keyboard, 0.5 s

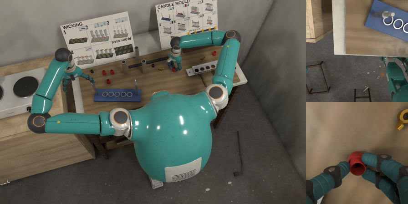R 115 1290 942, 0 100 0, -69 0 72, 14, tips 0 -17 145, 12 14 147, -12 13 147. L -406 1069 680, 0 100 0, 96 0 27, 126, tips 0 75 145, 12 -74 147, -12 -74 147. Base. Camera 2193, -2 88 47, 100 2 0

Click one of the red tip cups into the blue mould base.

R> a67 r89 s13 x14 thumb 0 2 -1 index 0 -4 -1 middle 0 -4 -1
